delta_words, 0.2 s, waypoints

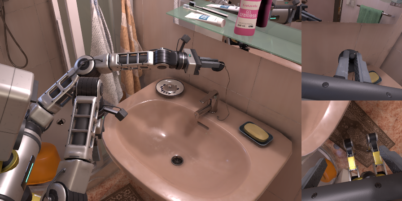R -164 673 614, 0 100 0, 2 0 -100, 110. L 243 591 940, 98 15 10, 10 0 -100, 13. Camera 1653, 0 64 77, 100 0 0

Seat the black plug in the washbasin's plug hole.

R right 0 L right 9 up 3 near 31 cw 3 tipright 1 close 13
